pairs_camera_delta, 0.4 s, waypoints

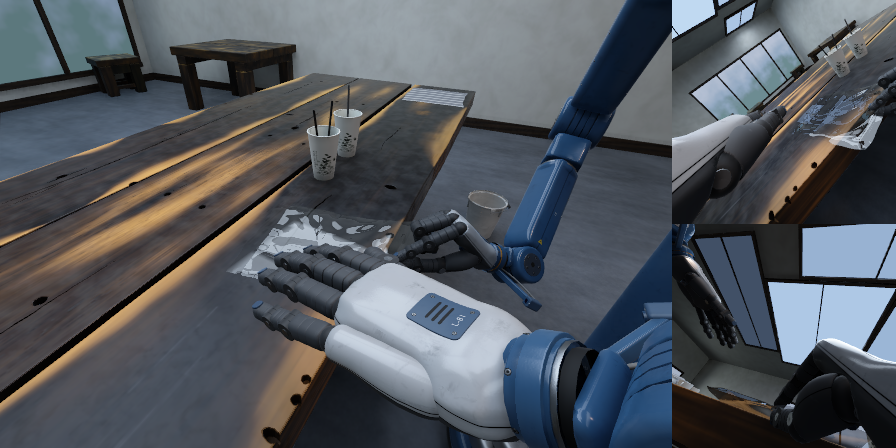R 134 68 627, -96 29 0, -25 -84 -49, 0, tips 22 55 177, 24 75 179, 9 62 105, -14 57 94, -31 55 84. L 39 153 358, -23 65 73, 65 66 -38, 42, tips 79 -147 106, 38 -204 137, 6 -218 144, -25 -206 138, -56 -171 126. Camera 1210, 2 -82 -58

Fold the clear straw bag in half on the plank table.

R: position x=-2 y=-8 z=-4 rotation rx=-1.0 ry=+2.3 rz=-3.3 thumb thumb_x=+0 thumb_y=+9 thumb_z=-3 index index_x=+1 index_y=-9 index_z=-3 middle middle_x=+0 middle_y=+0 middle_z=-3 ring ring_x=+0 ring_y=+0 ring_z=-2 little little_x=+1 little_y=+1 little_z=-2 | L: position x=+0 y=+0 z=+0 grip=-1 thumb thumb_x=+0 thumb_y=+0 thumb_z=+0 index index_x=+0 index_y=-1 index_z=+0 ring ring_x=+0 ring_y=+1 ring_z=+0 little little_x=-1 little_y=-3 little_z=-5
